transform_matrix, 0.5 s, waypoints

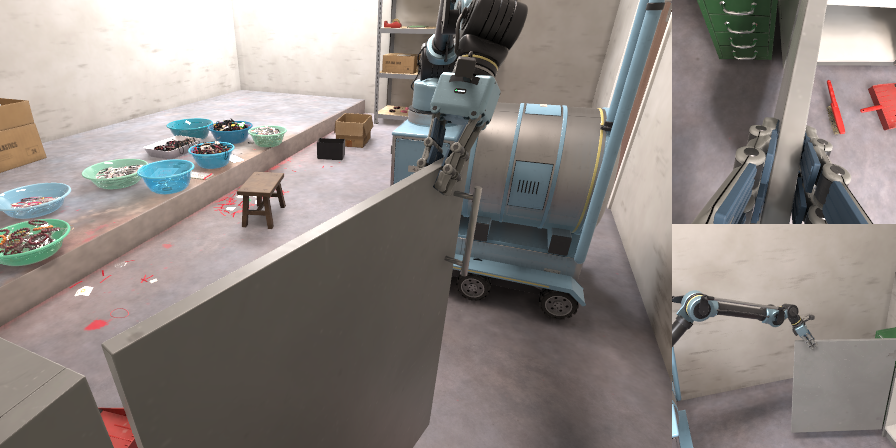R 57 987 756, 14 52 -84, 96 -26 0, 18. Camera -42 1594 986, 36 -81 -46, -91 -40 -1
matrix: 0.223 0.965 0.140 0.057 0.810 -0.263 0.524 0.987 0.542 -0.003 -0.840 0.756; gripper: 0.018

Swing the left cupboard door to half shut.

matrix: 0.152 0.983 0.098 0.094 0.828 -0.181 0.531 0.980 0.540 0.001 -0.842 0.757; gripper: 0.012
